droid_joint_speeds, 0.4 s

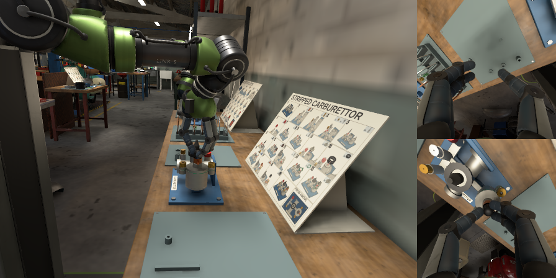R joints -18 3 86 34 -111 61, 409 -54 126, 1 0 -100, 80 -60 1, 10, tips 0 -13 145, 12 13 146, -12 15 146. L joints 5 -8 104 20 -113 51, 397 238 145, 15 18 -97, -62 -75 -23, 40, tips 0 29 146, 12 -28 146, -12 -28 146. Torso joints 826. Base. Camera 388 -641 331, 8 96 -28, 100 -7 6

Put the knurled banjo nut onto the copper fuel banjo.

[0.09, -0.21, 0.22, 0.24, 0.73, 1.01, 1.00, 0.000, 0.006, -0.002, 0.000, -0.003, -0.001, 0.000, -0.004, -0.002, 0.00, 0.00, 0.00, 0.00, 0.00, 0.00, 0.68, 0.000, 0.000, 0.000, 0.000, 0.000, 0.000, 0.000, 0.000, 0.000, 0.000, 0.000, 0.000, 0.000]
